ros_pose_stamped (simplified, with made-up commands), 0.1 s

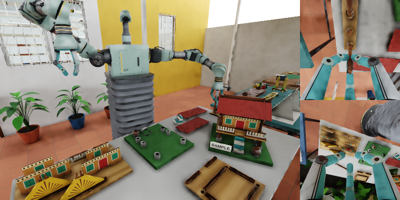R 375 -362 440, 0 0 -100, 0 100 0, 29, tips 0 -23 147, 20 11 147, -20 11 147. L 312 630 130, 0 0 -100, 67 -74 0, 6, tips 0 12 145, 10 -5 146, -9 -6 146. Base. Camera 1104 -328 530, -86 40 -33, 43 90 -2
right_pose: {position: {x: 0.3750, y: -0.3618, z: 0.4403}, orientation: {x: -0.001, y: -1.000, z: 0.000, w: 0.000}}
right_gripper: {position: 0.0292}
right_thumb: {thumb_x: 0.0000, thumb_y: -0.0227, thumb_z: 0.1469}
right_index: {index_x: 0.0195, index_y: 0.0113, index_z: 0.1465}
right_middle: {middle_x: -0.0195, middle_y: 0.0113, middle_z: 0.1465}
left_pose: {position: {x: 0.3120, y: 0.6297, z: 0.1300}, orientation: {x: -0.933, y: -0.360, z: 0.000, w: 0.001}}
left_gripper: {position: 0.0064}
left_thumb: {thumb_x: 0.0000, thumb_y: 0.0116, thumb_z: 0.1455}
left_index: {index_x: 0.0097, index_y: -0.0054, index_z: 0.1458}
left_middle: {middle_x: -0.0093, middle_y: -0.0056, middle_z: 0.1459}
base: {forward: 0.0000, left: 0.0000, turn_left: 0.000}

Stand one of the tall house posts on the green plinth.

right_pose: {position: {x: 0.3749, y: -0.3620, z: 0.4403}, orientation: {x: -0.001, y: -1.000, z: 0.000, w: 0.000}}
right_gripper: {position: 0.0295}
right_thumb: {thumb_x: 0.0000, thumb_y: -0.0226, thumb_z: 0.1469}
right_index: {index_x: 0.0198, index_y: 0.0115, index_z: 0.1467}
right_middle: {middle_x: -0.0198, middle_y: 0.0115, middle_z: 0.1467}
left_pose: {position: {x: 0.3127, y: 0.6297, z: 0.1473}, orientation: {x: -0.933, y: -0.360, z: 0.000, w: 0.001}}
left_gripper: {position: 0.0000}
left_thumb: {thumb_x: 0.0000, thumb_y: 0.0007, thumb_z: 0.1392}
left_index: {index_x: -0.0057, index_y: 0.0024, index_z: 0.1363}
left_middle: {middle_x: 0.0059, middle_y: 0.0032, middle_z: 0.1356}
base: {forward: 0.0001, left: -0.0001, turn_left: 0.000}
